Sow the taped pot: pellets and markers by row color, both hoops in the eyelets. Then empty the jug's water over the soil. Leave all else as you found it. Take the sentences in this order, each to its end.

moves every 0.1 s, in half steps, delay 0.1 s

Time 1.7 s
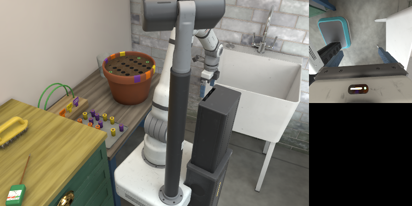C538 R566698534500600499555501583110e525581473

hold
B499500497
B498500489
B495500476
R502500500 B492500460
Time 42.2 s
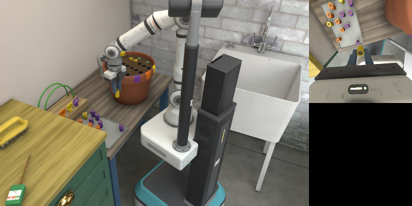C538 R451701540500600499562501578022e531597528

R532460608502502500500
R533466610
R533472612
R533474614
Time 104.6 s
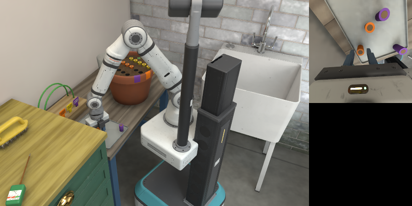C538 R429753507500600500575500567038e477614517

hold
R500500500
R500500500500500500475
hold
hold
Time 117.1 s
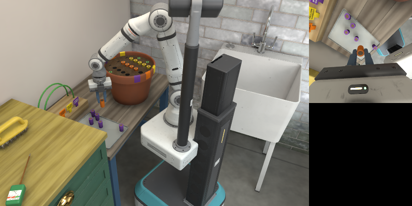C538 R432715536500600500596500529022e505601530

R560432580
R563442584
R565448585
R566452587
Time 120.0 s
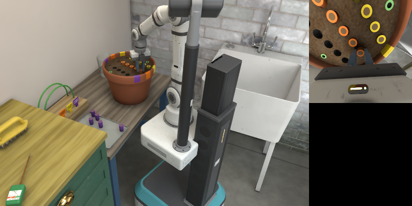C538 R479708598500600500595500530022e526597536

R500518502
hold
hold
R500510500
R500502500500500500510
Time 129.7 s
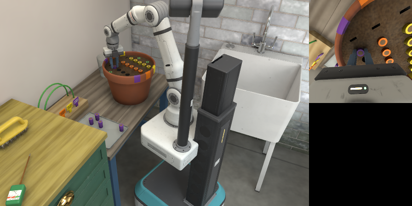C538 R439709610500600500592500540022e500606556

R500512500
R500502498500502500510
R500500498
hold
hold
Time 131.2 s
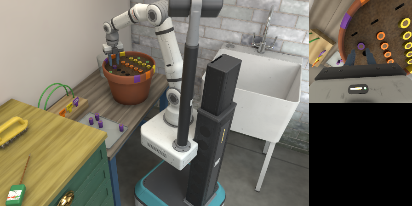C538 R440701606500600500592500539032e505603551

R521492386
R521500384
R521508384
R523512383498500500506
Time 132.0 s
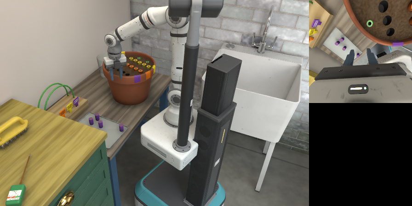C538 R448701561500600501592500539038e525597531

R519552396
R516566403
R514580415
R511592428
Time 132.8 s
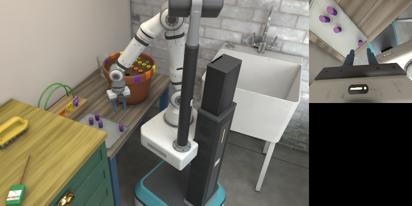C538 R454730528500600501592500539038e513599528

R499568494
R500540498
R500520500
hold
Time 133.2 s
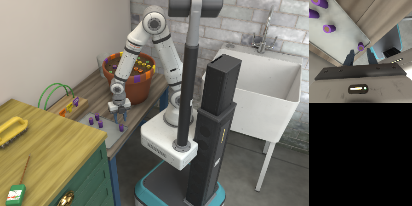C538 R454745527500600500592500539038e497603527

R500502500
hold
hold
R500506500
R500514502
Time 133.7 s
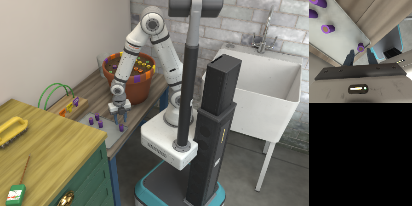C538 R454746527500600500592500539038e496604527

R500526502
R500530502
R500528500
R500520500
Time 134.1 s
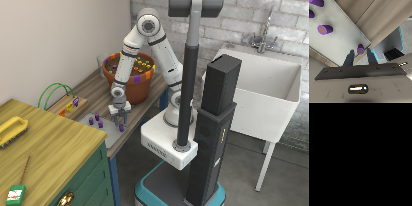C538 R455751527500600500592500539038e491606527

hold
hold
hold
R500500500500500500475
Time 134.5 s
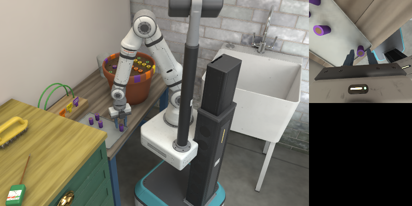C538 R455753527500600500592500539038e488607527

hold
hold
hold
hold
hold
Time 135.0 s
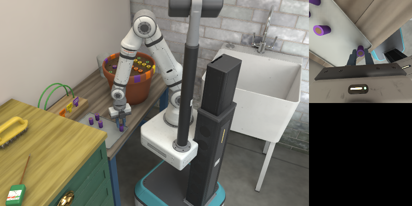C538 R455753527500600500592500539022e488607527

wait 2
R500486500
R500470500
R500440502
R501416504
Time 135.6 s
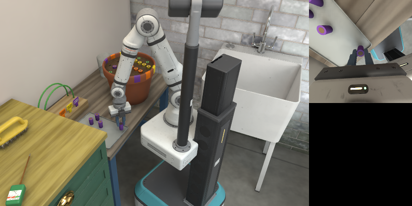C538 R455749527500600500592500539022e491606527

R500394512
R499386522
R497386537
R497390547
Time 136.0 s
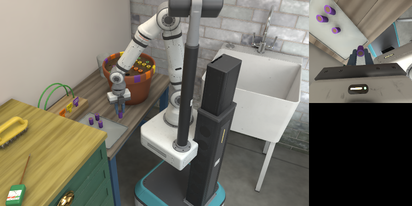C538 R454728530499600500592501539022e512599528

R495396561
R493404574
R490414584
R489424593
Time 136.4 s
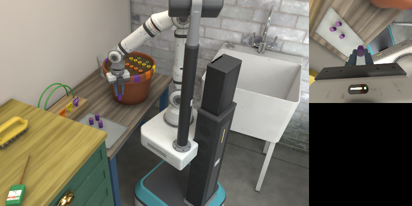C538 R453708543499600499592501539022e529597528

R489434601
R488442607
R486450611
R486456613
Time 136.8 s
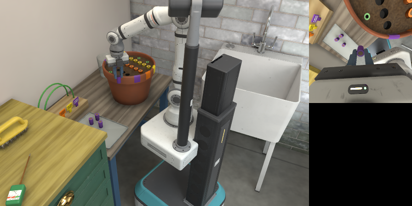C538 R451694563499600499592501539022e530597529

R487462615
R485470617
R485484619
R487502617
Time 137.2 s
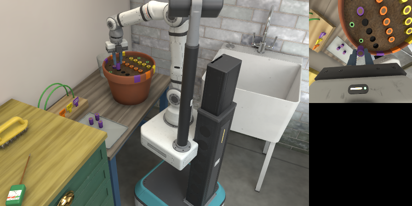C538 R448687586500600499592501539022e522598534

R490534597
R492558568
R495558535
R498542512
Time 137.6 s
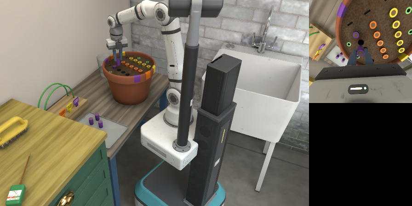C538 R446694603500600499592500539022e512600545

R500522500
R500510498
hold
hold
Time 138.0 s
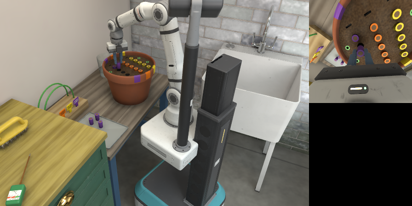C538 R446698604500600500592500539022e510601547

hold
R500506500
R500516500
R500528500
R500534500
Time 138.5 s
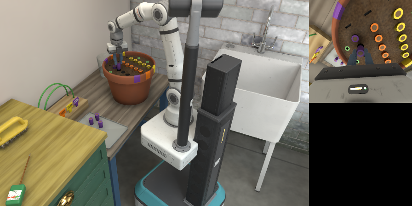C538 R446700604500600500592500539022e510601548

R500538500
R500536500
R500540498
R500536498
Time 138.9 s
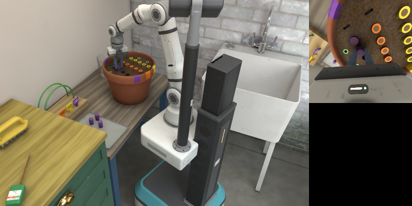C538 R446706604499600500592501539022e508602549

R500530498
R500524498
R500520498
hold
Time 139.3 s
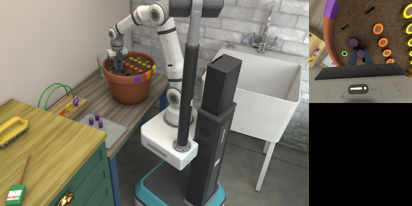C538 R446709604499600500592500539022e506603551

hold
R500510498
R500502498500498498510
R500500498
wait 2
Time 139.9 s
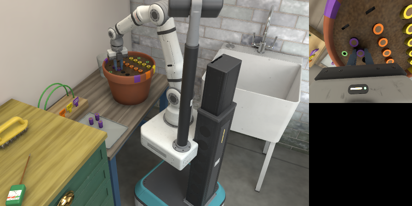C538 R446709604500600500592500540027e506603550

R500498500
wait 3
R500486500
R499472496
R495452479
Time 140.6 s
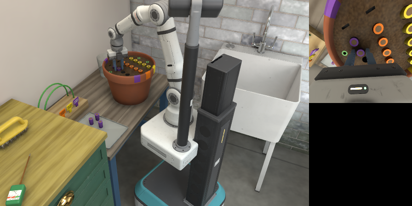C538 R446708604500600500592500540032e507603550

R487444453
R478452422500498500500
R471474399
R467494388498498500500
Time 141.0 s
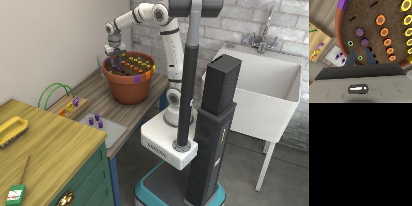C538 R443699596500600501591500541032e511600544

R465504386498496500506
R465514386
R465520386
R467528388498498500500
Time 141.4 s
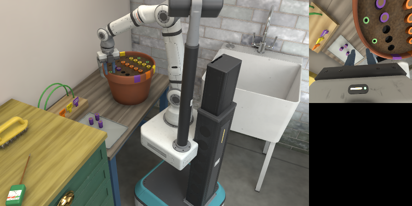C538 R436699573500600500591500542036e513599537

R468538392
R469554399498496500500
R470568407
R474584419
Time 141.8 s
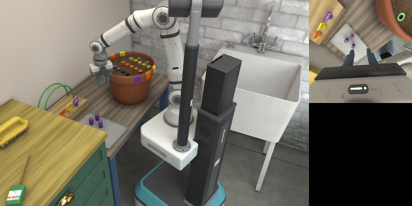C538 R430706551500600500590500544038e509600533

R478594431
R482606448500498500500
R488612463
R493610479
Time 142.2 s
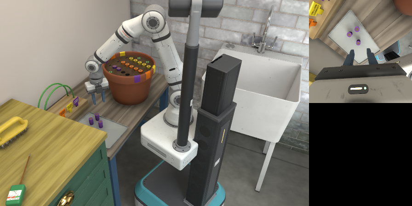C538 R426724537501600500589499545038e496604531

R497598490
R498570498
R500542500
R500518500
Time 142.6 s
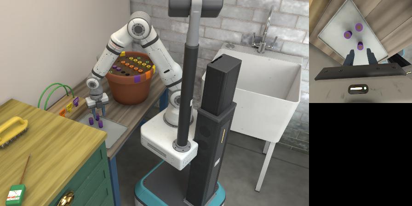C538 R425744534501600500589499545038e481611531

R500508500
hold
hold
hold
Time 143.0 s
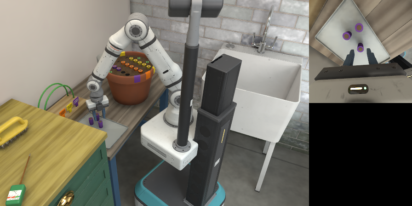C538 R425746534500600500589500545038e480612531

R500506500
R500514500
R500524498
R500530498
R500528500
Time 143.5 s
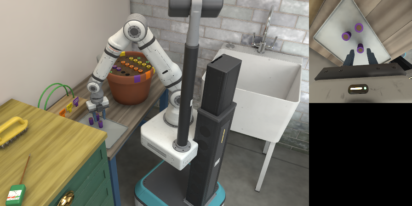C538 R425749534501600500589499545038e478613531

R500520500
R500508500
hold
hold
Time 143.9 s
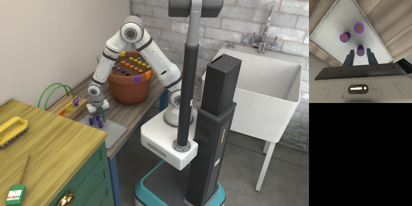C538 R425753534500600500589500545038e474615531

R500500500500500500475
hold
hold
hold
hold
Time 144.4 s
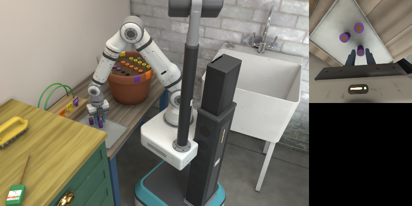C538 R425753534500600500589500545025e474615531

hold
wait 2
R500488500
R500474500
R502446502
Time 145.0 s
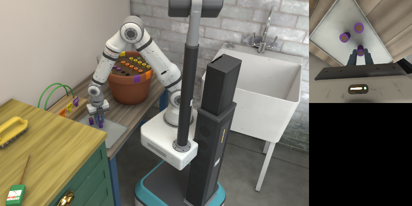C538 R425753534501600500589499545022e475615531

R503424504
R506404511
R509396519
R515394532
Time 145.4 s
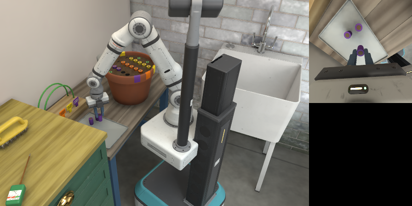C538 R425739535500600500589500545022e485608531

R520396541500500500500
R524402553
R527410561500498500500
R533418570
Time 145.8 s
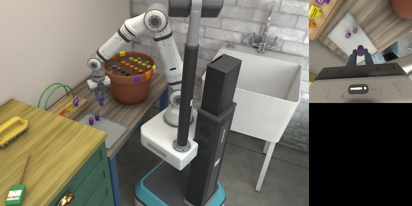C538 R429718543500600500589500545022e502601532

R536426576
R536432582
R537438585
R540442589502498498500
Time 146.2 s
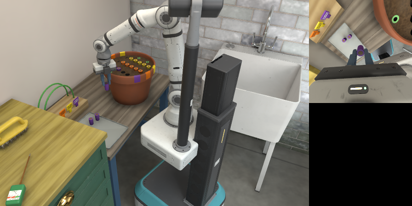C538 R435702557499600499589501546022e514599533

R540446593
R540454595502498500500
R543462597
R545476598
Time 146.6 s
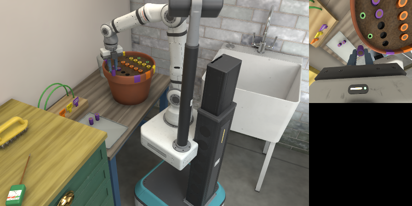C538 R443691576500600500588500547022e520598534

R543494597
R532528578
R520554552502498498500
R509554523
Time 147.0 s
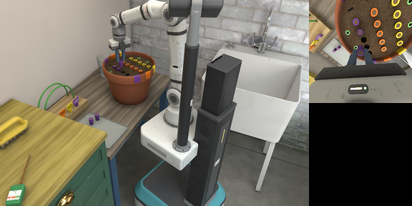C538 R452690595499600500588501547022e519598538

R503538508
R500518500
R500510500
hold
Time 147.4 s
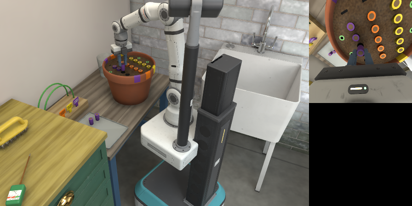C538 R453698598500600500588500548022e516599542

R500500500
hold
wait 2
R500506500
R500514500
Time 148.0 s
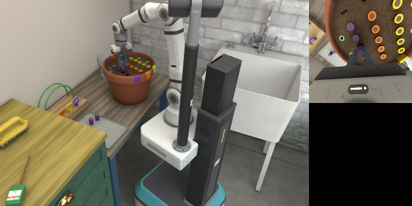C538 R453698598500600500588500548022e516599542

R500526500
R500534500
R500538500
R500538500
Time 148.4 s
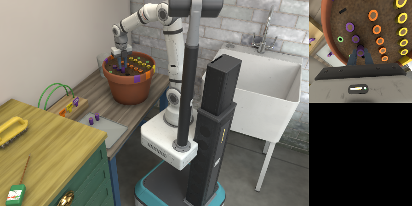C538 R453703598500600500588500548022e515600543

R500530500
R500532500
R498534500498500500500
R500530500
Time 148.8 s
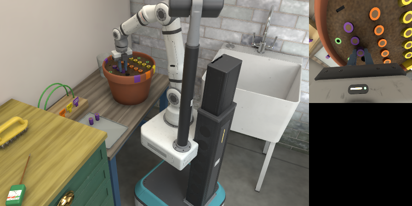C538 R453708598500600501588500548022e513600545

R500522500
hold
hold
R500510500
R500502498500500498510
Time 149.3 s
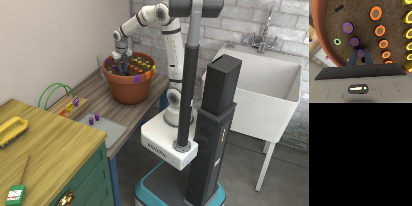C538 R453709598500600500588500548022e512600545

R500500498
hold
hold
hold
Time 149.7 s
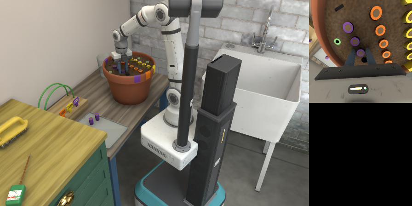C538 R453709597500600500588499548032e512600545

hold
R500486500
R498470498
R487450484500504502500
R474440463500510500500
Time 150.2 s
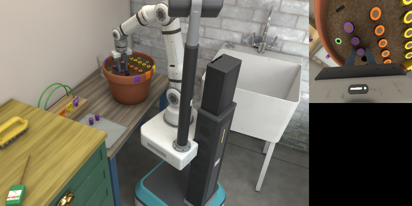C538 R453706597500600500588500548032e513600544

R454452436500516500500
R439478414498522500500
R431500405498524500500
R429514403498524500506
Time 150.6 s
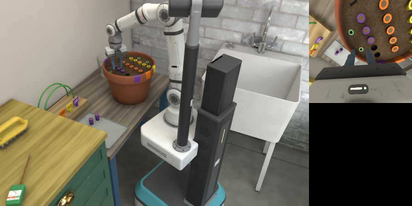C538 R444697586500600500592500539032e515599539

R429526405500524500500
R432538407498524500500
R437554414498522502500
R442570424498520502500
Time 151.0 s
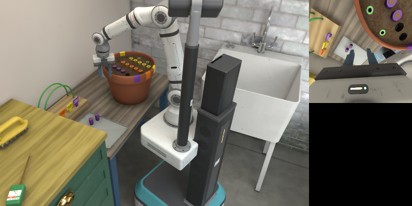C538 R430702567501600501597499523038e508600537

R452588436500516500500
R460602447498512500500
R472612462498510500500
R480614475
